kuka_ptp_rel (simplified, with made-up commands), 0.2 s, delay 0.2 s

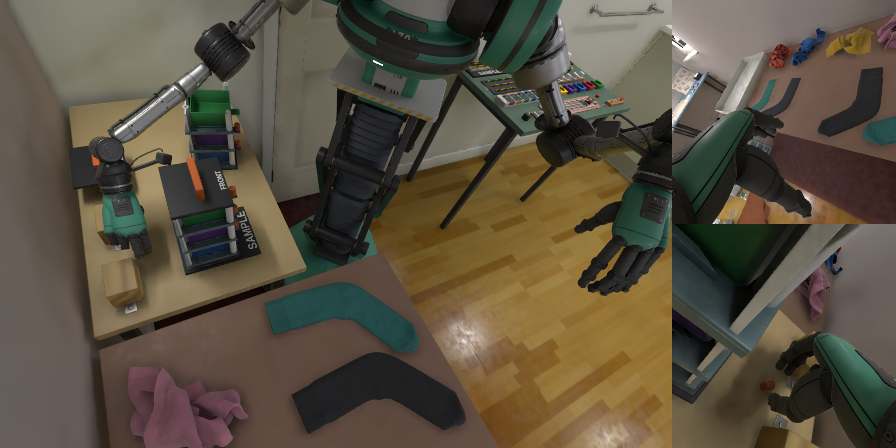R joints 27 32 -9 48 69 -58 -76, 522 -398 847, 6 -6 -100, 70 72 0, 32, tips 15 24 124, 23 70 126, 7 71 125, -10 40 66, -21 39 59. L joints -3 45 35 124 54 -97 3, 380 430 1175, 0 0 -100, -100 0 0, 96, tips 15 12 123, 21 -106 124, 4 -106 126, -13 -107 122, -28 -104 102. Torso joints 425. Base. Camera 829 51 1599, -60 -5 -80, -32 93 18

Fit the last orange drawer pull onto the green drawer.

R: PTP_REL {A1 1.35, A2 -0.98, A3 0.05, A4 -3.58, A5 0.32, A6 0.89, A7 -2.51}
R: GRIP(32.3)
